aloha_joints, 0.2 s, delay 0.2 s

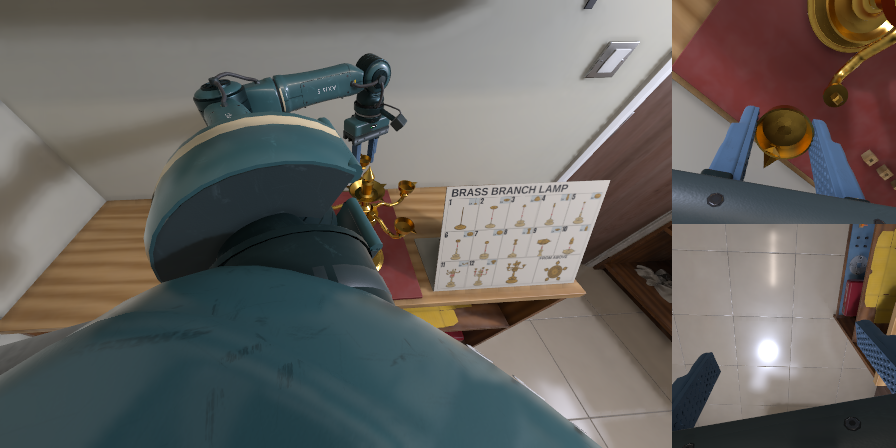R joints 139 43 -100 115 -48 97 -109, 320 -148 488, 0 0 -100, 0 100 0, 110. L joints 108 103 -103 101 -93 95 -76, 300 568 262, 0 0 -100, -96 -28 0, 40. Torso joints 491. Base. Head 72 49. Camera 54 74 617, 21 62 -75, 95 -32 0
[1.885, 1.805, -1.802, 1.758, -1.629, 1.654, -1.328, 0.36, 2.426, 0.743, -1.747, 2.000, -0.834, 1.693, -1.896, 1.00, 0.491, 0.000, 0.000, 0.000, 1.248, 0.851]

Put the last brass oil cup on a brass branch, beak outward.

[1.931, 1.861, -1.756, 1.849, -1.623, 1.749, -1.555, 0.27, 2.425, 0.744, -1.748, 2.003, -0.836, 1.690, -1.895, 1.00, 0.493, 0.000, 0.000, 0.000, 1.248, 0.851]
